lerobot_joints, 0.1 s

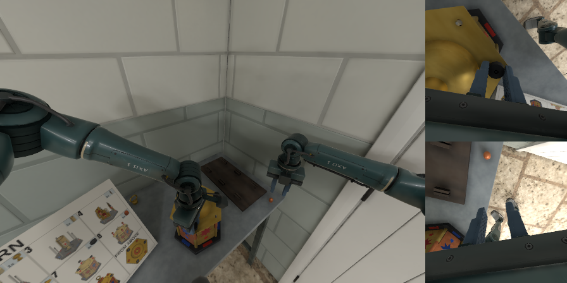R joints 69 53 -75 96 -102 89 70, 479 -283 162, 0 0 -100, -48 -88 0, 31. L joints 107 14 -124 109 -82 58 153, 373 36 156, 0 1 -100, -90 43 0, 24. Torso joints 489. Base. Camera 119 -6 619, 85 -6 -53, -7 -100 0
{"right_j1.pos": 69.5, "right_j2.pos": 53.3, "right_j3.pos": -75.2, "right_j4.pos": 95.9, "right_j5.pos": -102.1, "right_j6.pos": 89.2, "right_j7.pos": 69.9, "right_grip.pos": 28, "left_j1.pos": 107.1, "left_j2.pos": 14.0, "left_j3.pos": -123.6, "left_j4.pos": 109.3, "left_j5.pos": -82.2, "left_j6.pos": 57.9, "left_j7.pos": 152.6, "left_grip.pos": 21, "t1.pos": 488.7, "forward.pos": 0.0, "left.pos": 0.0, "turn_left.pos": 0.0}

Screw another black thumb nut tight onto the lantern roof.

{"right_j1.pos": 69.5, "right_j2.pos": 53.3, "right_j3.pos": -75.2, "right_j4.pos": 96.0, "right_j5.pos": -102.2, "right_j6.pos": 89.2, "right_j7.pos": 70.0, "right_grip.pos": 28, "left_j1.pos": 106.4, "left_j2.pos": 14.7, "left_j3.pos": -122.7, "left_j4.pos": 109.8, "left_j5.pos": -83.5, "left_j6.pos": 58.8, "left_j7.pos": 123.7, "left_grip.pos": 16, "t1.pos": 488.7, "forward.pos": 0.1, "left.pos": 0.0, "turn_left.pos": 0.0}
